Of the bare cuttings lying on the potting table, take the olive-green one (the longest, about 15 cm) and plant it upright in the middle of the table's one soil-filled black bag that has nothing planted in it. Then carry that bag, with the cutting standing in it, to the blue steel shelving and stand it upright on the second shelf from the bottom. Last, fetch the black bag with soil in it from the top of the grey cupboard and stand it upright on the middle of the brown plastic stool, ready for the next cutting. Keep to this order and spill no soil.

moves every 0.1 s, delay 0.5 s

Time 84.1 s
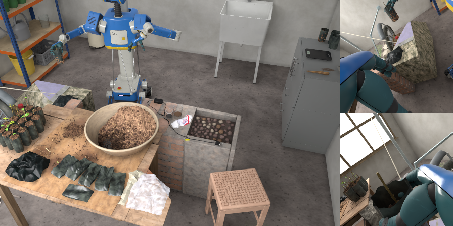C540 R252821847543526414411500455059t514512624i521589627m504583626e285822972 L429804827501600500599499512096t515512623i521394624m504394625e512792870

B490458452
B488450442
B486444434
B484440429
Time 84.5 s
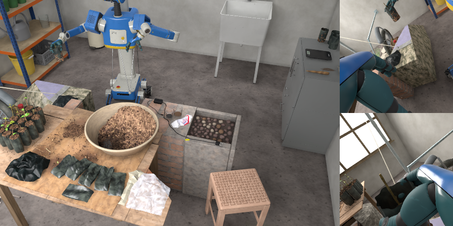C540 R248820854539526412409500459055t514514624i521587626m504581626e284822981 L423805827499600501600500508096t515512623i521394624m504394625e507792870

B482437425
B482436423
B482435423
B483439427
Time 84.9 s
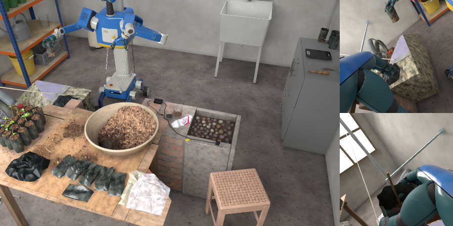C540 R218821883526526407404500473055t515514624i521587626m504581625e275822999 L387805830500600501600500493096t515512623i521394624m504394625e480792859

B485444433
B487451441
B490458450
B492467461
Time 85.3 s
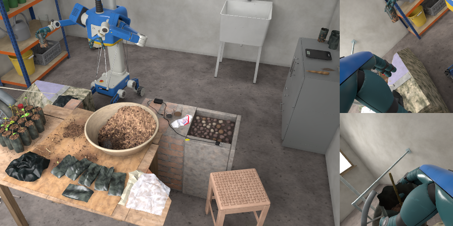C540 R185821932504526404400500496055t515514624i521587626m504581625e267822999 L338805842500600500595500470096t515512623i521394624m504394625e437792850

B495478474
B498489487
B502493492
B508486484
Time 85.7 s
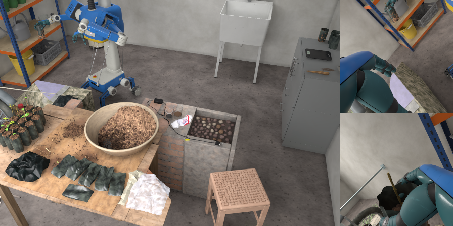C540 R166821979486526404401500515055t514514624i521587626m504581625e266822999 L299804861501600500588499453096t515512623i521394624m504394625e396792850

Rt502509499i500498500m500490498 B516473469
B522461456
B526452447
B528448443
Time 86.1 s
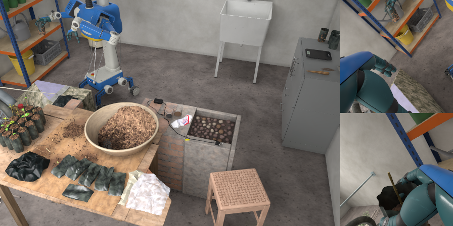C540 R162821996479526406402500521055t514514624i521587626m504581625e268822999 L286804870501600500585499447096t515512623i521394624m504394625e380792853

B528448441
B525454446
B522461454
B517472466
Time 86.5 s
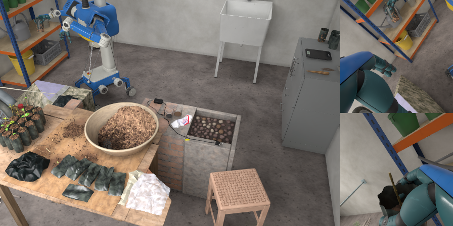C540 R151820999470527409405500531053t516515624i521585626m504580625e265822999 L263805875500600501579501439096t515512623i521394624m504394625e356792850

B509485481
hold
hold
hold
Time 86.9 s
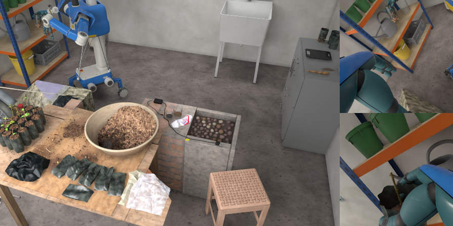C540 R135822999455526415412501547053t516515624i521585626m504580625e259822999 L221804894501600500567499426096t515512623i521394624m504394625e311792852

Rt500508499
hold
hold
hold
